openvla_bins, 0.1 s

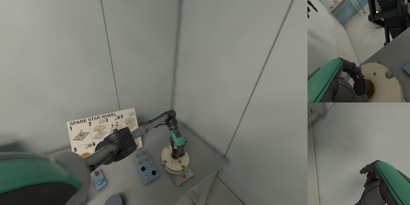R 599 392 -7, 38 84 40, 32 -52 79, 64, tips 15 -7 124, 15 101 125, 6 44 74, -10 41 66, -21 39 60. L 130 291 607, 2 90 43, -45 -38 81, 35, tips 14 -20 124, 24 -70 125, 6 -70 126, -10 -43 56, -22 -42 50. Base. Head 28 25. Camera 1488, -1 -90 -43

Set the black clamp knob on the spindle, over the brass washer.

128 128 128 128 128 128 171 128 128 128 128 128 128 128 128 128 128 128 128 128 128 128 128 129 128 128 140 136 54 129 132 129 128 126 129 128 125 129 128 128 128 128 128 128 128 128 128 128 128
